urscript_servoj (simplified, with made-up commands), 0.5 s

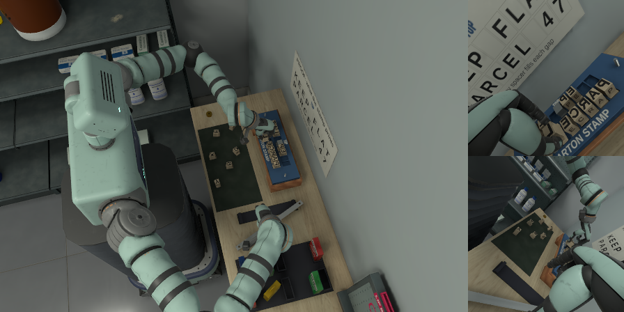R joints 57 84 -60 116 133 -62 -35, 398 -234 178, 0 0 -100, 9 100 0, 60, tips 13 -11 103, 13 88 104, 5 36 63. L joints 66 42 -68 107 64 -97 110, 507 85 115, 0 0 -100, -100 -2 0, 7, tips 13 -24 104, 13 -51 105, 5 -37 53. Torso joints 281. Base. Camera 276 -570 1321, 7 45 -89, 97 -24 -4
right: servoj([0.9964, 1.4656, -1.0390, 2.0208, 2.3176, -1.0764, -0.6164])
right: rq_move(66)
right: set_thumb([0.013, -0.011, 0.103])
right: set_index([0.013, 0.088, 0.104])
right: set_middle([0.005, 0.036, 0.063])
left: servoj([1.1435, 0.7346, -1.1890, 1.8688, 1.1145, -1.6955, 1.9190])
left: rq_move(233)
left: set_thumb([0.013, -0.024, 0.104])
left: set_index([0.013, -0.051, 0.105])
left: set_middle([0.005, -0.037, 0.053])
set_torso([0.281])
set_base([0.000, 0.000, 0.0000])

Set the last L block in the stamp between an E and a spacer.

right: rq_move(65)
right: set_thumb([0.013, -0.010, 0.103])
right: set_index([0.014, 0.089, 0.104])
left: servoj([1.1447, 0.7460, -1.1786, 1.8200, 1.1021, -1.6194, 1.8228])
left: rq_move(255)
left: set_thumb([0.014, -0.036, 0.101])
left: set_index([0.015, -0.040, 0.102])
set_base([0.000, 0.000, -0.0002])
